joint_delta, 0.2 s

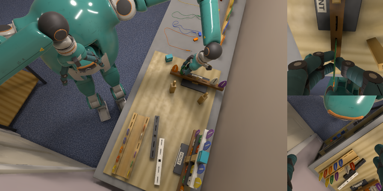R joints 123 45 -60 118 124 -97 4, 263 -16 380, 0 0 -100, -19 98 0, 126, tips 0 -75 146, 12 74 147, -12 74 147. L joints 54 104 -64 106 -64 78 -36, 294 453 117, -28 -21 -94, 68 -74 -4, 0, tips 0 7 145, 12 -7 146, -12 -7 146. Torso joints 469. Base. Camera 664 57 985, -34 15 -93, 41 91 -1

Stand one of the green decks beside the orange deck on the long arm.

L495495498498496493500500t500488494i500508496m500509496 B500500500
